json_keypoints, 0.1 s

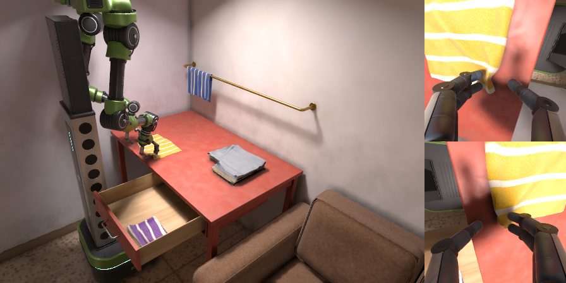R 230 -107 816, 27 2 -96, 96 6 27, 43, tips 0 -31 145, 12 29 147, -12 29 147. L 226 123 812, 26 2 -96, -96 -7 -27, 43, tips 0 31 146, 12 -29 147, -12 -29 147. Base. Camera -394 -1556 1747, 53 70 -47, 81 -58 4
{"right": {"points": [197.8, -109.5, 932.1, 199.3, -109.5, 808.0, 260.0, -105.5, 824.8], "thumb": [0.0, -30.9, 145.4], "index": [11.5, 29.4, 146.9], "middle": [-11.5, 29.4, 146.6]}, "left": {"points": [194.3, 121.1, 928.1, 195.8, 121.1, 804.0, 256.5, 125.7, 820.8], "thumb": [0.0, 30.9, 145.9], "index": [11.5, -29.3, 147.0], "middle": [-11.5, -29.3, 146.5]}, "base": [0.0, 0.0, 0.000]}

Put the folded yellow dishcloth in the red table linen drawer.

{"right": {"points": [192.9, -109.9, 947.9, 196.8, -109.4, 823.8, 258.0, -104.9, 842.3], "thumb": [0.0, -31.3, 145.3], "index": [11.5, 29.9, 146.8], "middle": [-11.5, 30.0, 146.5]}, "left": {"points": [184.9, 120.7, 942.2, 187.5, 120.6, 818.0, 248.8, 125.2, 835.8], "thumb": [0.0, 31.3, 145.9], "index": [11.5, -29.9, 147.0], "middle": [-11.5, -29.9, 146.5]}, "base": [0.1, -0.1, 0.000]}
